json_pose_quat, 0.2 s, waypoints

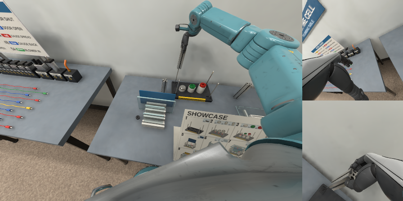R 667 -440 1087, 0 0 -100, 88 -48 0, 23, tips 16 27 124, 24 65 125, 7 66 125. L 424 377 1213, 0 0 -100, -100 0 0, 96, tips 15 12 123, 21 -106 124, 4 -106 125. Base. Head -20 52. Camera 127 -26 1392, 58 -21 -79, -34 -94 0
{"right": {"position": [0.667, -0.440, 1.087], "rotation": [0.001, 0.860, 0.510, 0.002], "gripper": 0.023, "thumb": [0.016, 0.027, 0.124], "index": [0.024, 0.065, 0.125], "middle": [0.007, 0.066, 0.125]}, "left": {"position": [0.424, 0.377, 1.213], "rotation": [0.001, 0.707, -0.707, 0.000], "gripper": 0.096, "thumb": [0.015, 0.012, 0.123], "index": [0.021, -0.106, 0.124], "middle": [0.004, -0.106, 0.125]}, "base": [0.000, 0.000, 0.000], "head": [-0.347, 0.906]}

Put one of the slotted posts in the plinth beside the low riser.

{"right": {"position": [0.668, -0.439, 1.084], "gripper": 0.008, "thumb": [0.019, 0.061, 0.110], "index": [0.022, 0.048, 0.119], "middle": [0.006, 0.049, 0.118]}, "left": {"position": [0.423, 0.377, 1.213]}}
